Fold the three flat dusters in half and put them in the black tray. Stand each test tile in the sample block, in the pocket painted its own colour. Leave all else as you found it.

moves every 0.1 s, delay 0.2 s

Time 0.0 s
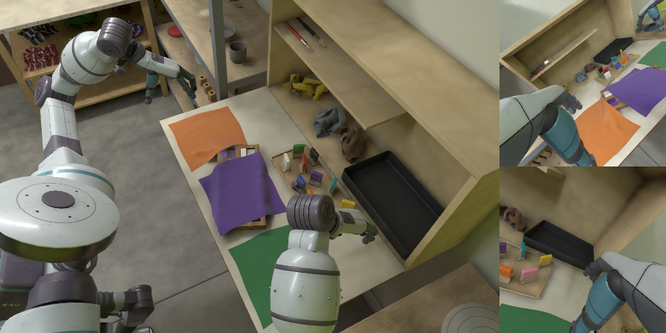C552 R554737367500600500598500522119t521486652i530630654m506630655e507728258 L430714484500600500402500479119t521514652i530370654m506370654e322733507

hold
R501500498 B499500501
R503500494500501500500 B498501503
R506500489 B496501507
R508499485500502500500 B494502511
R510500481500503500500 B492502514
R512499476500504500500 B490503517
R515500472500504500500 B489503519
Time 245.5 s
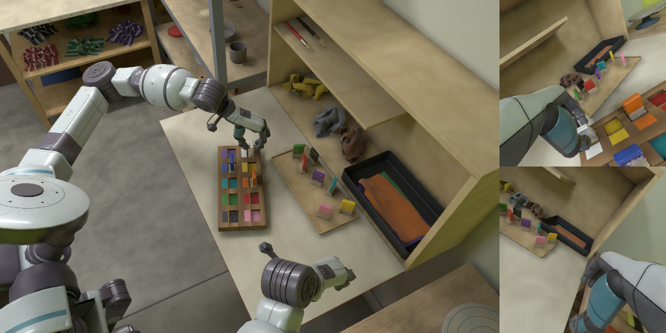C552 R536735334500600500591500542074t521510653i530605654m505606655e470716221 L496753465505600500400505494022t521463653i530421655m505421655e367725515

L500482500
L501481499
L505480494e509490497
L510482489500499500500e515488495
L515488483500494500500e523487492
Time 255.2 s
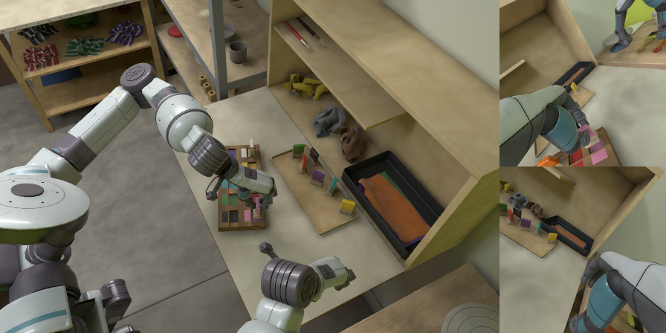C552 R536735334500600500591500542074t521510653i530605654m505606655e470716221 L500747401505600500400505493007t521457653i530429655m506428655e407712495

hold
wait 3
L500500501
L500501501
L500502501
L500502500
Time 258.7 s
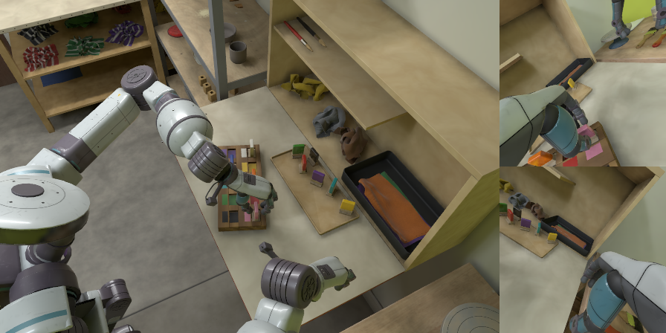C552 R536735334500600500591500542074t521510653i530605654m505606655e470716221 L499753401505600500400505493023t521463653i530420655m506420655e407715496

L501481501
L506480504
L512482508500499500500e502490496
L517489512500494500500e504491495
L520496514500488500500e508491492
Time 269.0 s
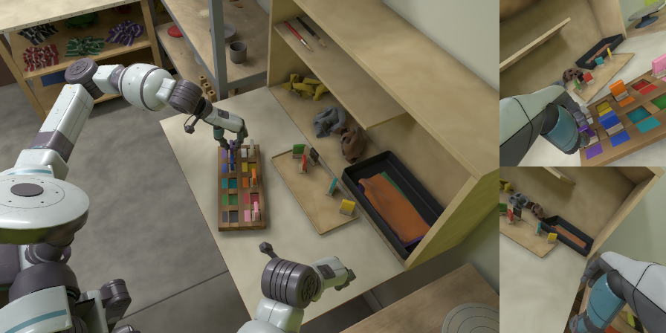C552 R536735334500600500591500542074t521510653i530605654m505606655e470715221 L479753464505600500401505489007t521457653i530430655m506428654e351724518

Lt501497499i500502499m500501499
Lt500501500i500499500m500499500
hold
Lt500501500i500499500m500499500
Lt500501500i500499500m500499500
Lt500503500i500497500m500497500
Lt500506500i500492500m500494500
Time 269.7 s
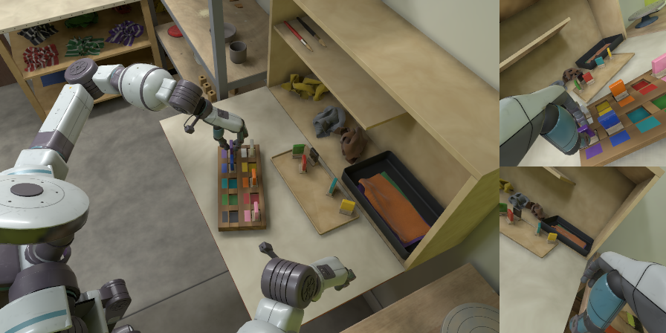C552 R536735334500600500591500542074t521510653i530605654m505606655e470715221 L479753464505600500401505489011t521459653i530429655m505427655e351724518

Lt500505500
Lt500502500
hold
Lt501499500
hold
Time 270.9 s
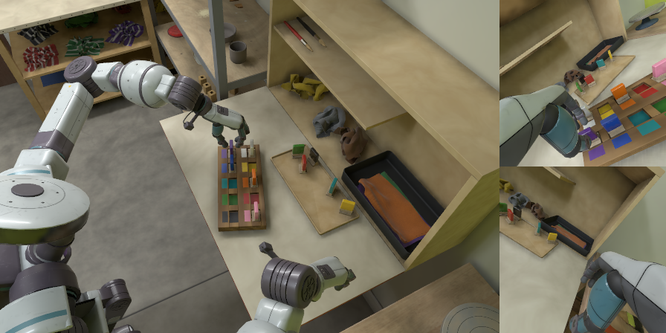C552 R536735334500600500591500542074t521510653i530605654m505606655e470716221 L479748464505600500401505489022t521463653i530420655m505420654e352721517

L519489489501495500500
L523496486501491500500
L527500484500488500500e537490491
L530500482500487500500e540489489
L532500480500487499500e544490486
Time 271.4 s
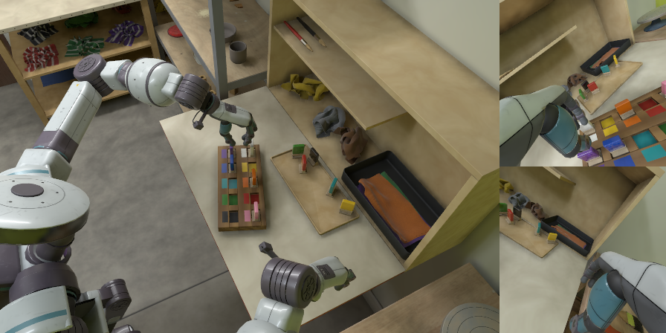C552 R536735334500600500591500542074t521510653i530605654m505606655e470716221 L487742460505600501402505481022t521463653i530420655m505420654e362718515

L534500478501487499500e545489484
L537501478501488500500
L539499476501488500500
L541501475500488500500
L542500474500487499500e549491472
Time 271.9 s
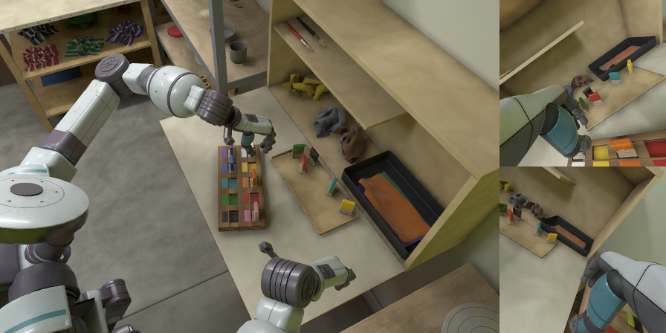C552 R536735334500600500591500542074t521510653i530605654m505606655e470715221 L503742450504600502408505460022t521463653i530420655m505420654e384712508

L543501474501487499500e549489468
L543500474501487499500e548489465
L543500473501488499500
L543501474501488499500
L543501474501488500500
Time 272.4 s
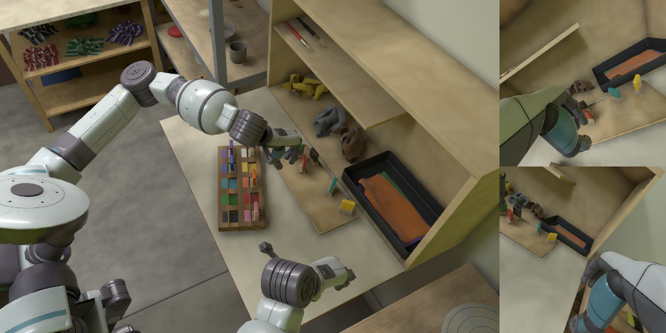C552 R536735334500600500591500542074t521510653i530605654m505606655e470715221 L524742437504600502420504441022t522463653i530420655m505420654e409708493

L542501475500487500500e541493455
L540501475500487499500
L539500476501487499500
L537501477501488499500
L536501479501488499500
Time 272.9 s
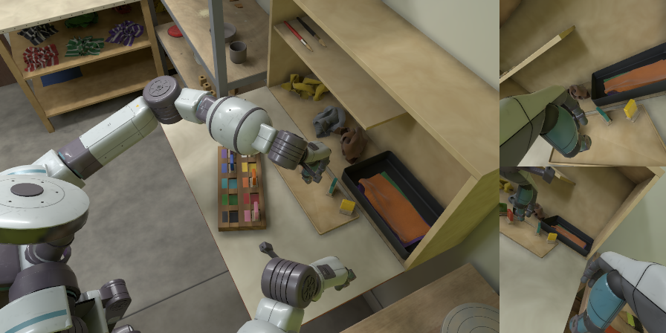C552 R536735334500600500591500542074t521510653i530605654m505606655e470715221 L545742424503600503434504425022t522463653i530420655m505420654e430705471

L533502481501488499500
L530502482501488499500e525499449
L526501484500488499500e521497451
L523501486500487499500
L519502489501487499500
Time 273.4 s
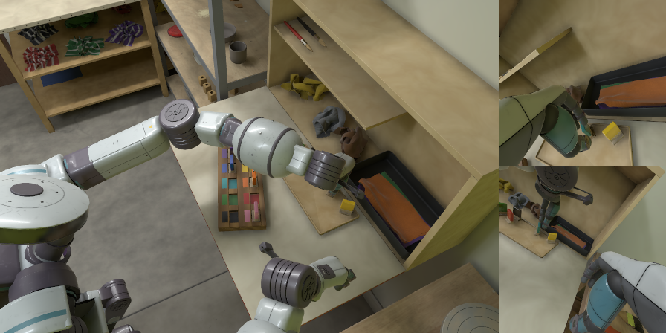C552 R536735334500600500591500542074t521510653i530605654m505606655e470715221 L562743414502600504452505412022t522463653i530420655m505420654e446706445

L516502491501488499500
L512504493
L509507495
L507511497
L505515498500500500500
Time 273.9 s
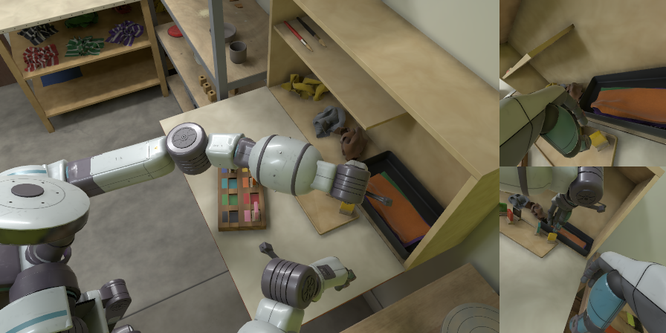C552 R536735334500600500591500542074t521510653i530605654m505606655e470716221 L570744409501600505468505405022t522463653i530420655m505420654e453706423

L503516499
L501516499
L500515499
L500515500
L500513501
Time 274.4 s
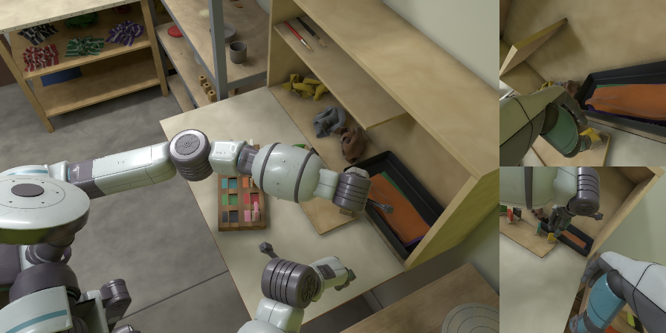C552 R536735334500600500591500542074t521510653i530605654m505606655e470716221 L572752408501600505468505405022t522463653i530420655m505420654e455710420

L500509501
L500505500
hold
hold
Lt500497500i500505500m500504500
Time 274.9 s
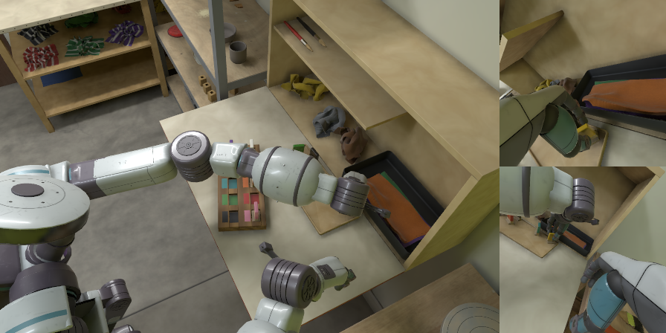C552 R536735334500600500591500542074t521510653i530605654m505606655e470716221 L572756408502600505468505405022t522463653i530420655m505420654e455714422

Lt500495500i500507500m500505500
Li500507499m500505500
Lt500495500i500507499m500505500
Lt500496500i500506500m500505500
Lt500498500i500502500m500505500
Lt500498499m500501499
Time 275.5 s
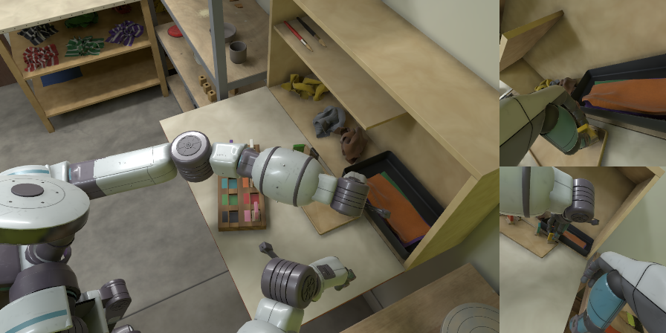C552 R536735334500600500591500542074t521510653i530605654m505606655e470716221 L572756408502600505468505405011t522459653i530428655m505426655e455714422

Lt500493498i499503498m501501499
L500500500t501488496i499507497m501502498
Lt501488496
Li500508497m500504498
hold
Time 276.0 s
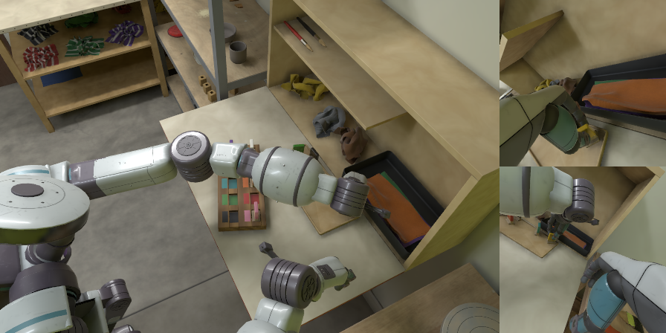C552 R536735334500600500591500542074t521510653i530605654m505606655e470716221 L572756408502600505468505405008t522457653i530429654m506428655e455714422

hold
L500493500t501489497
L500485500
L500477500e499486494
L499475500e498483494
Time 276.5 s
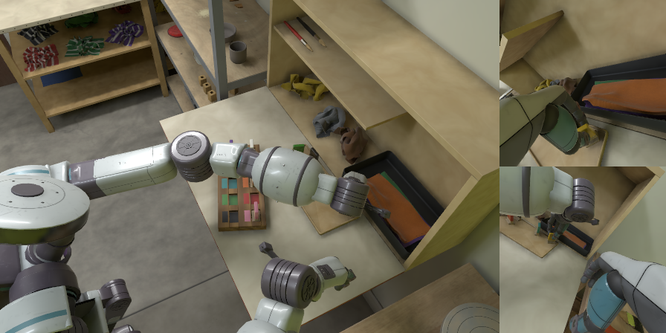C552 R536735334500600500591500542074t521510653i530605654m505606655e470716221 L572756408501600505468505405007t522457653i530430654m506428654e455713421

L498473501
L496472502
L494475503
L492479504500501500500
L489487506500506500500
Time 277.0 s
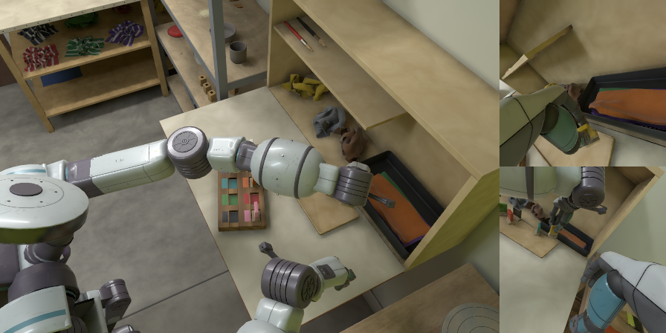C552 R536735334500600500591500542074t521510653i530605654m505606655e470715221 L571743408502600505468505405007t522457653i530430654m506428654e454706419

L486493509500511500500
L481497512500514500500
L477497514500515500500e480496555
L472498515499516501500e476497557
L469498517499516501500e472497557
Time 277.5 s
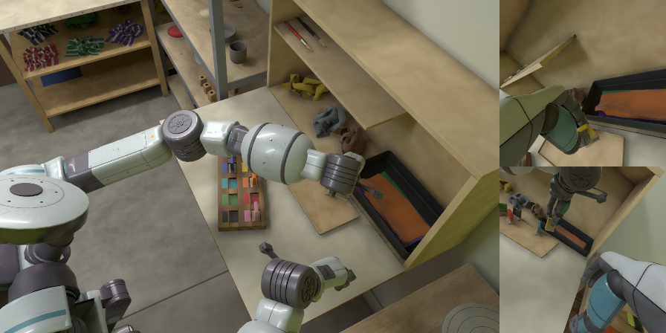C552 R536735334500600500591500542074t521510653i530605654m505606655e470715221 L565737412503600505457506410007t522457653i530430654m506428654e449703435

L465498519499515501500
L463497520499515500500
L461498521499515501500
L460499523499516501500
L459499523499516501500e459504549
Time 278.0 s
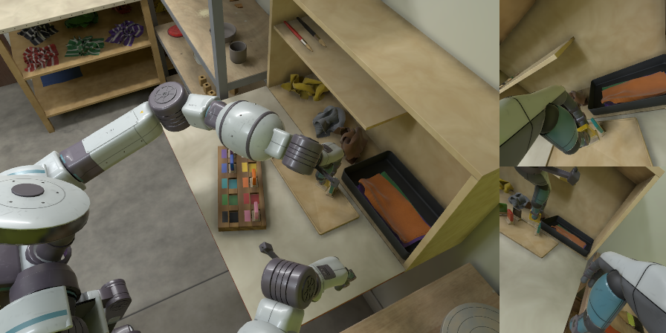C552 R536735334500600500591500542074t521510653i530605654m505606655e470716221 L549736420504600505435506425007t522457653i530430654m506428654e435702463

L458499524499515501500
L458499523499515501500
L459500523499515501500
L461499522500516501500e457509536
L462499521500516501500e455507533
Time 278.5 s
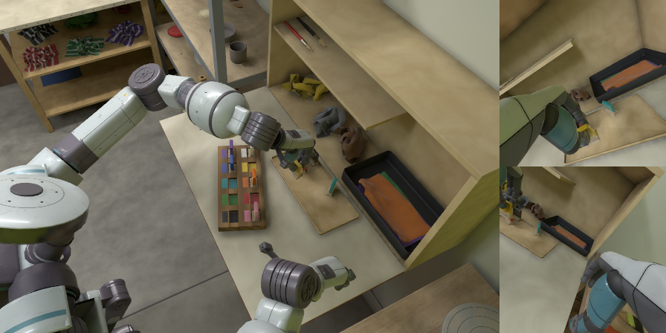C552 R536735334500600500591500542074t521510653i530605654m505606655e470715221 L529735431505600503417506444007t522457653i530430654m506428654e416705487

L464499520499516501500
L467499519499515501500
L471501517499515501500
L475501514500515501500
L480500511500516501500
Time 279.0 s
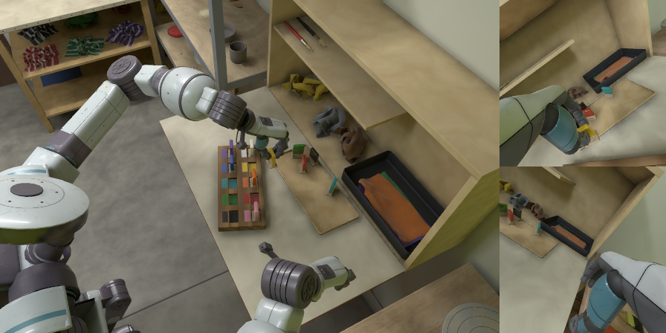C552 R536735334500600500591500542074t521510653i530605654m505606655e470715221 L510735441506600502405506469007t522457653i530430654m506428654e394710503

L484500509499515501500
L488504507499509501500e482504508
L491509506
L494514503
L495519503
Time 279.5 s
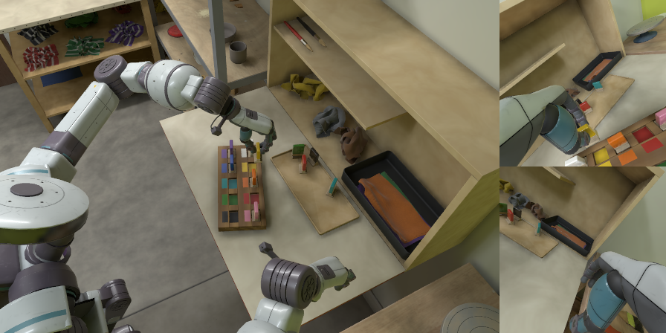C552 R536735334500600500591500542074t521510653i530605654m505606655e470716221 L501736447505600501400505492007t522457653i530430654m506428654e381715509

L495523503
L495523503
L495521503
L496517502
L498510501500501500500
